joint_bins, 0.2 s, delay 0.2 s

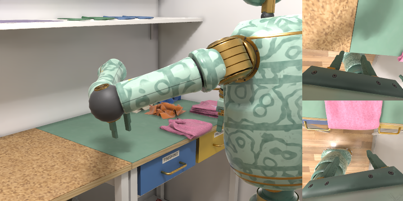R joints 73 55 -94 142 87 -108 107, 320 -206 861, 15 -5 -99, 27 -96 9, 84. L joints 69 49 -65 106 114 -108 83, 472 217 910, 0 -18 -98, -5 -98 18, 51. Torso joints 309. Base. Camera -367 1055 1312, 63 -74 -24, -76 -64 0

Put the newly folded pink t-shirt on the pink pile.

124 129 126 130 109 129 107 187 128 128 128 128 128 128 128 119 128 128 128 128
